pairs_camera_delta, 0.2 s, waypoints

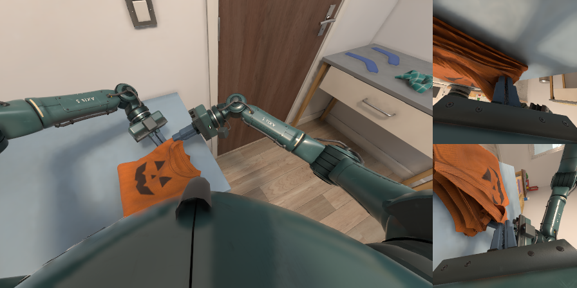R -122 -18 491, -88 47 4, -30 -48 -82, 2. L -167 19 529, 56 80 21, 66 -59 47, 4. Base. Head -6 52. Camera 485, 0 -62 -78

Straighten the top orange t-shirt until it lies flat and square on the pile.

R: position x=-1 y=-1 z=+1 grip=-2 | L: grip=+3 | base forward=+0 left=+0 turn_left=+0.0
